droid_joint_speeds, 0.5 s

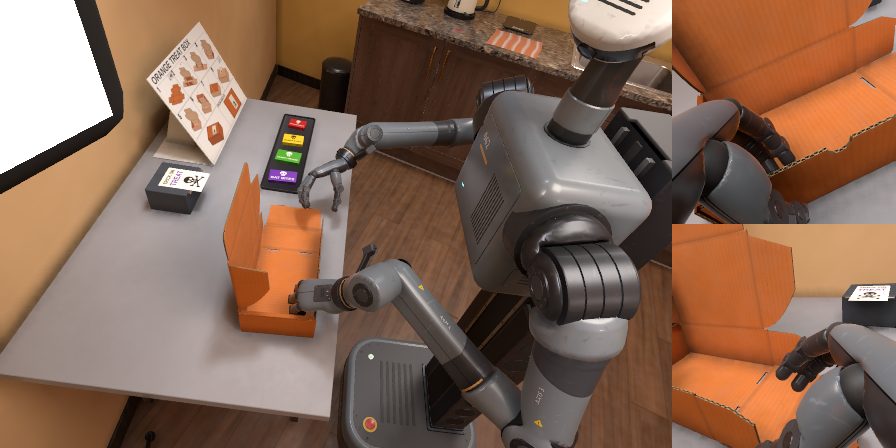R joints -28 47 1 126 90 -42 -1, 408 -220 82, -3 74 -68, 98 16 13, 60, tips 17 8 123, 27 85 125, 6 85 125, -16 85 121. L joints -15 24 -43 131 -8 -68 55, 389 56 52, -3 -31 -95, -100 -3 4, 34, tips 17 -22 124, 26 -72 124, 6 -72 124, -15 -72 121. Torso joints 713. Base. Camera 400 525 804, -4 -69 -73, -99 -7 12

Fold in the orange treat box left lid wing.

[0.00, 0.00, 0.00, 0.00, 0.00, 0.00, 0.00, 0.37, 0.000, 0.000, 0.000, 0.000, 0.000, 0.000, 0.000, 0.000, 0.000, 0.000, 0.000, 0.000, -0.01, 0.00, 0.00, -0.04, -0.01, 0.05, 0.00, 0.75, 0.000, -0.010, 0.000, 0.000, 0.008, 0.000, 0.000, 0.010, 0.000, 0.001, 0.010, 0.000, 0.000, 0.000, 0.000, 0.000]
